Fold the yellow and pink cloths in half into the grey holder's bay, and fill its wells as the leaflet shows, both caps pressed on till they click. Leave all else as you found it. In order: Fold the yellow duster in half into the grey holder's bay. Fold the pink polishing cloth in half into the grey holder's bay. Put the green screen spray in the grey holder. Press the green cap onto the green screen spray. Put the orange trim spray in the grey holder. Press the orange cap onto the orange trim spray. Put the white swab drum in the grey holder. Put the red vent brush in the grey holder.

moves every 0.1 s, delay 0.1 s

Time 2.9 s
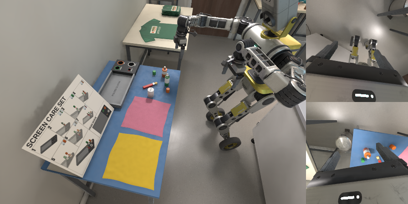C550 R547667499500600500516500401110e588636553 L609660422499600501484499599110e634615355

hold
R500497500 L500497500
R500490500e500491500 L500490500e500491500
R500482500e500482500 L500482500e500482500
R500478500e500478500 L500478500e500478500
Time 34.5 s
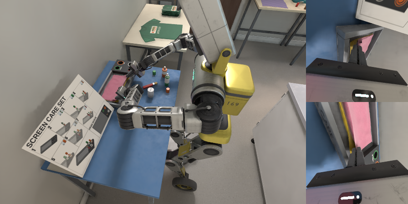C550 R454702477426567506434426515003e557648506 L442703425433566533435426515002e477635342

hold
R499500500500500500514 L499499500500500500514
R498499501500500500512 L498498500500500500512
R500497500 L500497500
R504493499 L503493500
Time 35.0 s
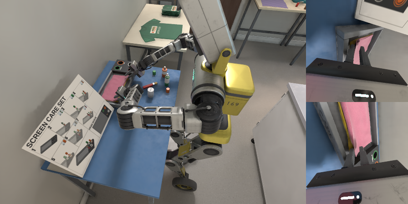C550 R454702477426567506434426515015e557647506 L442702425433566533434426515014e477634341

R511487497 L511487498
R516482496500500500503 L517482496500500500503
R518478496 L518477496e497484496
R517474496499500499500 L517474496500500499503
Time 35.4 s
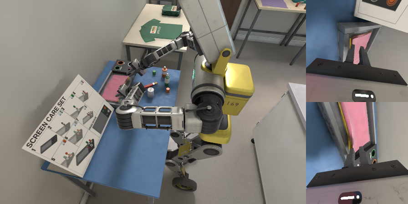C550 R459696476426567506434426515018e562643508 L447696423433566533434426515017e476630339

R514474497499500498503 L514475497499500498500
R511478497500500497500 L510479498499500497500
R505487499 L505487499
hold
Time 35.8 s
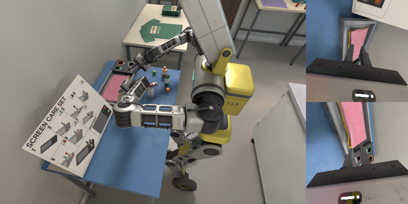C550 R465685475428569506432428515021e564638510 L453685422435568533432428516020e475624338

hold
hold
R501487500 L512491491499500496504
R504475499499498498505 L524482480498500492500
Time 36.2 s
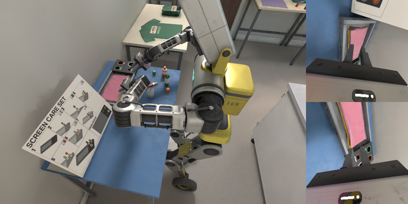C550 R465685475428569506432428515021e565637511 L454685422436569533432429516020e475623336

R517477495498492493500 L529476467498500489500
R532487491497486487507 L528475456497499488503
R540495488496482483500 L520478447497500489500e506479447
R543500487496480482506 L512483442498500490503e513481439
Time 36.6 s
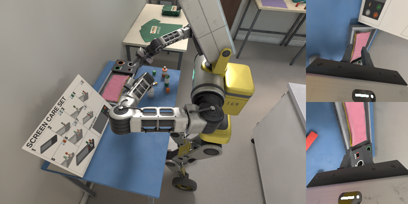C550 R475676472438578494421439507031e572629513 L466674406447580530421441518027e476614318

R544502488496480482500 L505487439499500491500
R545503488496480481505 L502489438499500492500
R545501488496480481500 L501488438499500493500
R546501489496480481506 L501489438499501492505
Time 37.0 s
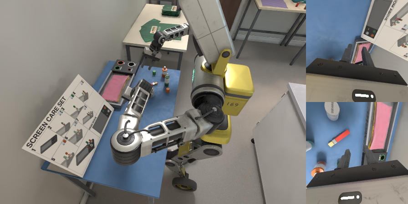C550 R494677467467591474409462484042e577625513 L468668379457586529415451519030e488611288

R546501490495480481500 L500489438499501492500e551503442
R546501490495480481506 L500488438499500493503e554503452
R546501491496480481500 L501489438498500493500
R544501492496481482500 L501489440499501492500
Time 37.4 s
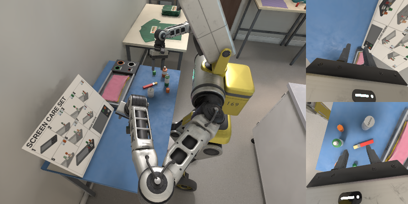C550 R514677462502593463411485458054e578624513 L468663352467590528410461520038e512614266

R535504494497484485500 L501490447499501493500
R525507496498489489500 L501492458499500495500
R513505498499494494500 L500496476
R505502499500498498505 L500499492500500499505
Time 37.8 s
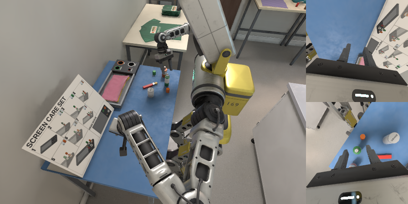C550 R528678460528588462420500440054e577626513 L468659331475593527407469521038e526618260

R501501500
R500501500500500500497 L499501500499500500496
hold
L500500499
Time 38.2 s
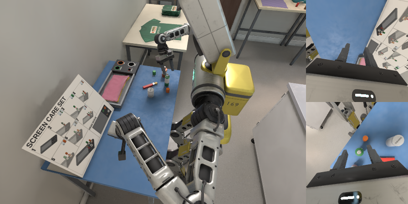C550 R528679460528588462420500440056e577626513 L468659331475593527407469521040e526618260

hold
hold
hold
R498506501
